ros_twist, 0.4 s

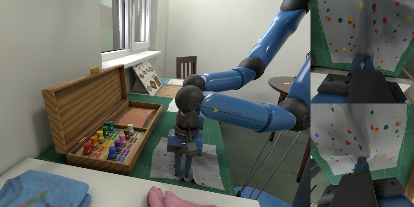R 472 191 14, 0 0 -100, 100 1 0, 2. L 474 358 14, 0 0 -100, -100 -1 0, 18. Base. Camera 458 857 391, 20 -92 -33, -97 -23 4

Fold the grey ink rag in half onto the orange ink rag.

right_twist: {linear: {x: 0.000, y: 0.000, z: 0.000}, angular: {x: 0.00, y: 0.00, z: 0.00}}
right_gripper: {position: 0.000}
left_twist: {linear: {x: 0.001, y: 0.000, z: 0.000}, angular: {x: 0.00, y: 0.00, z: -0.01}}
left_gripper: {position: 0.005}
cmd_vel: {linear: {x: 0.000, y: 0.000}, angular: {z: 0.000}}
